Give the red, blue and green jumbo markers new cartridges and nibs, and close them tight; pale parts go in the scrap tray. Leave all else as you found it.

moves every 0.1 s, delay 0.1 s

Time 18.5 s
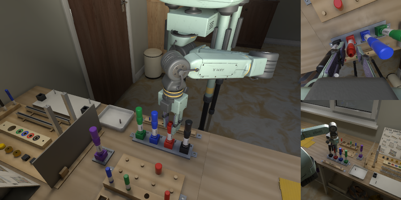C538 R518621365500600500424500565024e600577398

hold
hold
hold
R499500500500476500500
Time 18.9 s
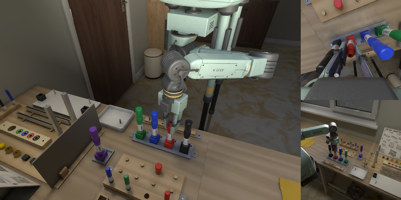C538 R518621365500600500424500565023e600577398

R499500500500452500500
R500500500500443500500e501480507
R500500500500441501500
R500500500500442501500
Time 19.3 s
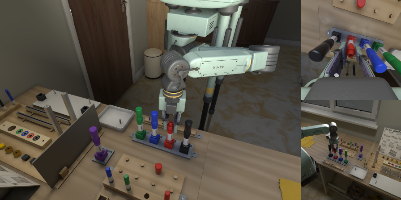C538 R518621365500600500401500483023e600570400

R500500500500442500500
R500500500500443500500
R500500500500441500500e500491504
R500500500500442500500e500495502
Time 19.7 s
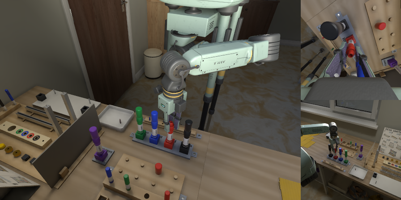C538 R518621365500600500439500421023e600563403

R500500500500442500500e501503499
R500500500500441500500e499499500
R500500500500442500500e500503499
R500500500500441500500e500499501
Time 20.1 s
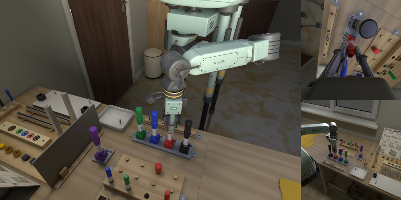C538 R518621365500600500520500402023e600563403

R500500500500441500500e500500500
R500500500500441500500e500498501
R499500500500442500500e500502499
R499500500500442500500e500500500
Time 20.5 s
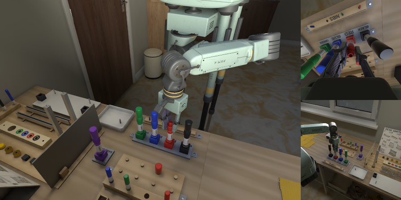C538 R518621365500600500587500451023e600563403

R499500500500441500500e500502499
R500501500500441500500e500501500
R500501500500441500500e500497501
R500501500500442500500e500499500
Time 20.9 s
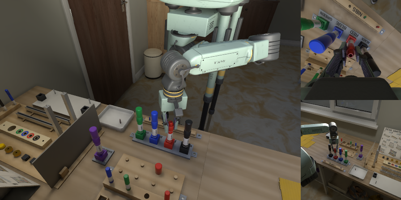C538 R518621365500600500594500535023e600562403

R500501500500441500500e500500500
R499501500501441500500e500503499
R499501500501445500510
R499501500500463500509e499494502
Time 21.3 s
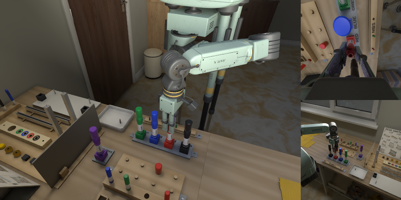C538 R518621365500600500530500595025e600561403

R500501500500488500500
R500500500501519500500
R500499500500544500500
R500500500500555501500
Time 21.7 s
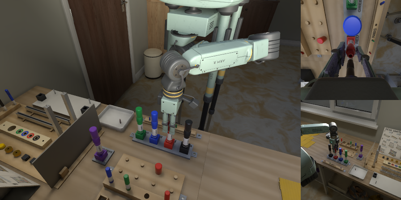C538 R518621365500600500562500578032e600564402

R500500500500558501500
R500500500500558500500
R500500500500558500500
R500500500500557500500
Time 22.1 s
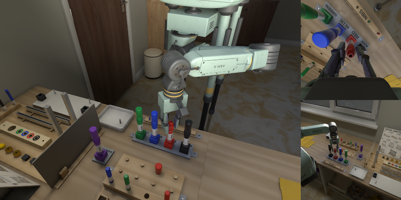C538 R518621365500600501599500514032e600572400

R500501500499557500500e500503499
R500500500499559500500
R500500500500558500500e500500500
R500500500500558500500e499499500
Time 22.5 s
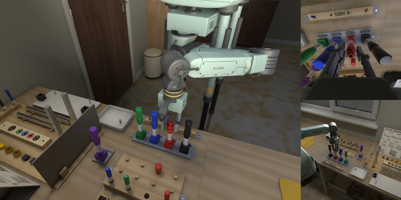C538 R518621365500600500576500435032e600574399

R500500500500559500500
R500500500500558500500e500499500
R500501499500557500500e499497500
R501500500500559500500e499498500
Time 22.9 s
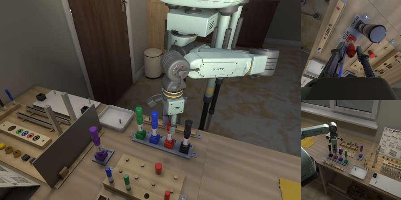C538 R518621365500600500501500400032e600574399

R500500500500559501500e501500501
R500500500500559500500
R500500500500558500500e501498501
R500500500500557500500e500497501
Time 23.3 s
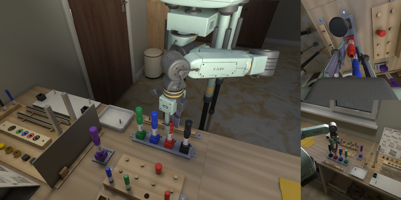C538 R518621365500600500418500443032e600575399

R500499500500557500500e501501500
R499500500500558500500e500499500
R500500500500558500500
R500500500500559500500e501498501
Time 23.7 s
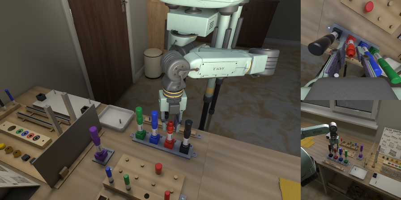C538 R518621365500600500403500525032e600575398

R500500500500555500468e501495502
R501500500500536500500
R500500500500517500500
R500500500500505500500
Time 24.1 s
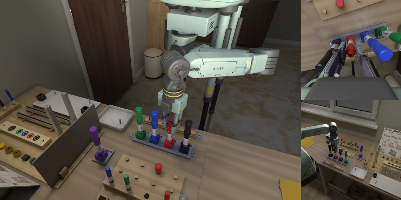C538 R518621365500600500424500565024e600575399

hold
hold
R500500500500500500500
hold
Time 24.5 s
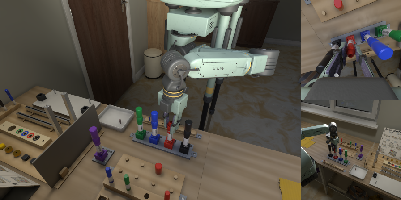C538 R518621365500600500424500565023e600575399

hold
R500500500500476500500
R500500500500453500500
R500500500500442500500
R500500500500442500500
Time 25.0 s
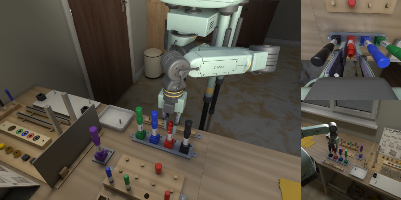C538 R518621365500600500400500505023e600570400

R500500500500442500500e498477508
R500500500500441500500
R500500500500442500500e500493503
R500500500500442500500
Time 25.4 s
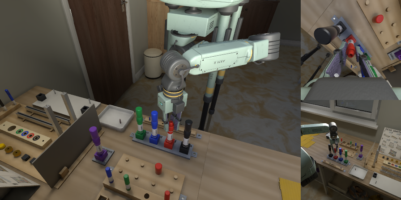C538 R518621365500600500431500428023e600563403

R500500500500441500500e501504499
R500500500500442500500
R500500500500441500500e500502499
R500500500500442500500e500500500
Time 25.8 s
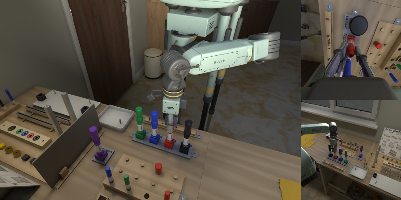C538 R518621365500600500511500401023e600562403

R500500500500443500500e501504499
R500500500500442500500e500498501
R500500500500441500500e500502499
R500500500500442500500e500500500
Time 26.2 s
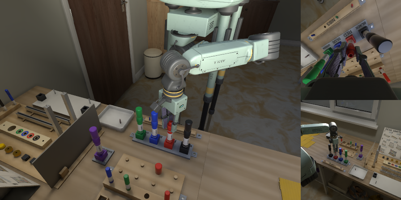C538 R518621365500600500576500434023e600562403

R499500500500442500500e501503499
R499500500500442500500e500500500
R499500500500441500500e500498501
R500500500500442500500e501499501
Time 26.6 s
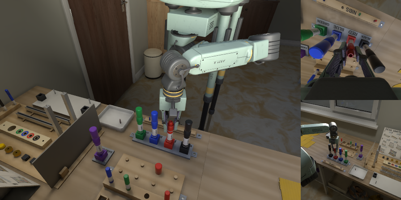C538 R518621365501600500597499525023e600562403

R500500500500442500500e501501500
R500500500500442500500e501501500
R499500500500441500500e501501500
R499500500500445500510e501503499
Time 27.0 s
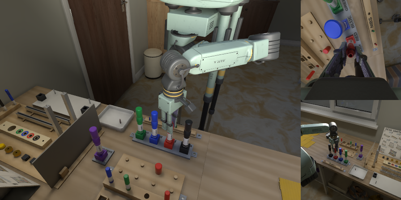C538 R518621365500600500544500590023e600562403

R499500500500464500509
R500500499500488500500
R500500500500519500500
R500500500500544501500
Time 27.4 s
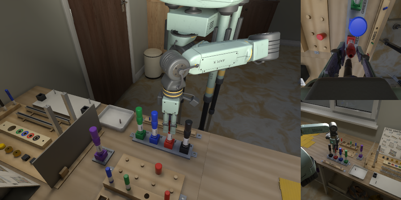C538 R518621365500600500535500594032e600563402

R500500500500557501500e502524492
R501501500500559500500
R500501500500558500500
R500500500500559500500
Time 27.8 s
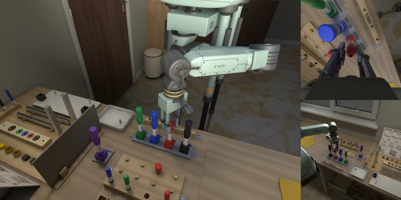C538 R518621365500600501597500526032e601573399

R500500500500558500500e499501499
R500500500500558500500
R500500500499559500500e500497501
R500500500500559500500e500499500
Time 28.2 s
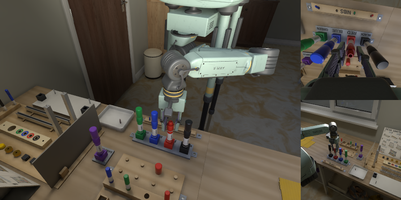C538 R518621365500600500582500443032e600574399

R500500500500559500500e500503499
R499500500500557501500e499499500
R500500500500559500500
R501500500500559500500e500500500
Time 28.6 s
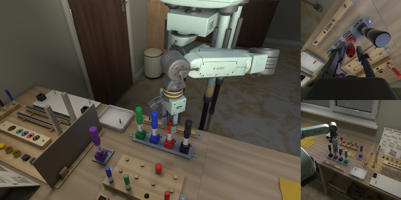C538 R518621365500600500510500401032e600574399

R500500500500559500500e501498501
R500500500500557500500
R500500500500557501500e500498501
R500501500500558500500
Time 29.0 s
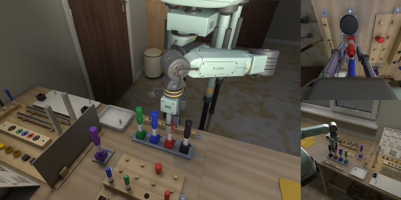C538 R518621365500600501440500420032e600574399

R500499500500558500500e500496501
R499500500500558500500e500497501
R500500500500559500500e500503499
R500500500500558500500e501498501
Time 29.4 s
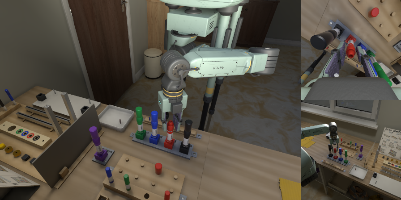C538 R518621365500600500400500505032e600575399

R500500500500557500500
R500500500500553500468
R500500500500537501500
R500500500500517500500
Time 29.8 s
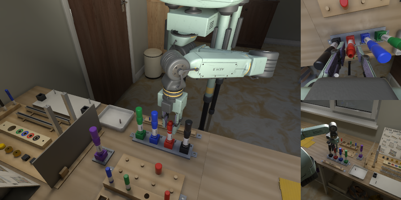C538 R518621365500600500421500562028e600577398

R500500500500505500500
R500500500
hold
hold
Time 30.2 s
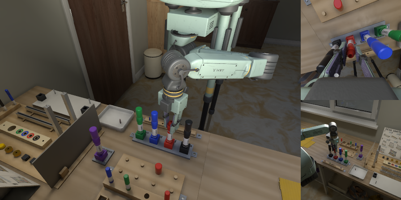C538 R518621365500600500424500565023e600578398

hold
hold
R500500500500476500500e501488504
R500500500500452500500
R500500500500443500500
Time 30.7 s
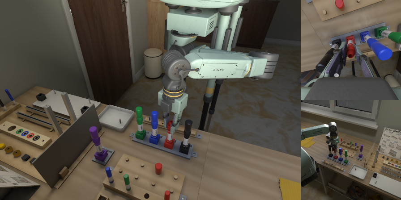C538 R518621365500600500411500545023e600574399

R500500500500443500500
R500500500500442500500
R500500500501442500500
R500500500501442500500
